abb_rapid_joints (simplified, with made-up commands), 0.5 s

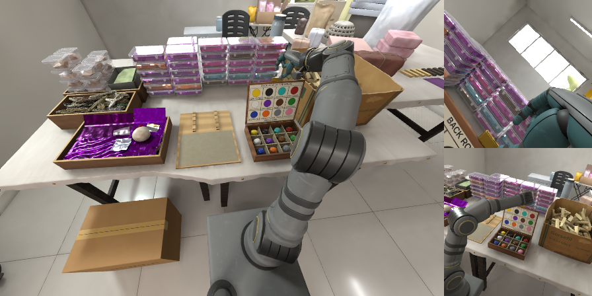R joints 23 13 -11 76 62 53 -69, 577 -157 259, 49 12 -86, 84 21 50, 20, tips 13 17 105, 13 61 106, 5 37 62. Torso joints 309. Base. Camera 15 148 525, 62 -9 -78, -14 -99 0
MoveAbsJ [23.1,13.4,-11.4,75.5,62.3,52.8,-69.2], v10, fine, tool0;
g_MoveTo 19.7;
Set_thumb [12.8,16.7,104.7];
Set_index [13.0,61.3,105.5];
Set_middle [5.5,36.7,61.9];
Set_torso [309.2];
Set_base [0.0,0.0,0.0];

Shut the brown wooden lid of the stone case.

MoveAbsJ [23.5,12.1,-10.9,80.4,64.5,51.0,-73.4], v40, fine, tool0;
g_MoveTo 18.3;
Set_thumb [12.7,17.2,104.7];
Set_index [12.9,61.1,105.5];
Set_middle [5.5,36.7,62.1];
